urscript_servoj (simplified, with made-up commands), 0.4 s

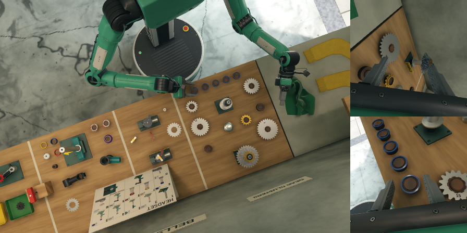R joints 11 40 -38 126 -131 55 -11, 459 -76 49, 37 69 -63, 88 -47 0, 55. L joints 27 14 3 98 -137 69 46, 740 275 168, 77 -43 -47, 24 -48 84, 75. Torso joints 665. Base. Camera 652 -290 1457, -8 4 -100, 48 88 0
right: servoj([0.1997, 0.6946, -0.6676, 2.2069, -2.2891, 0.9527, -0.1989])
right: rq_move(128)
left: servoj([0.4712, 0.2509, 0.0608, 1.7063, -2.3944, 1.2119, 0.7980])
left: rq_move(81)
set_torso([0.665])
set_base([0.000, 0.000, 0.0000])

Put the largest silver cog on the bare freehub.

right: servoj([0.2002, 0.6950, -0.6668, 2.2092, -2.2885, 0.9540, -0.1974])
left: servoj([0.5411, 0.1556, 0.0856, 1.3919, -2.2457, 1.1259, 0.7182])
set_base([0.000, 0.000, 0.0005])
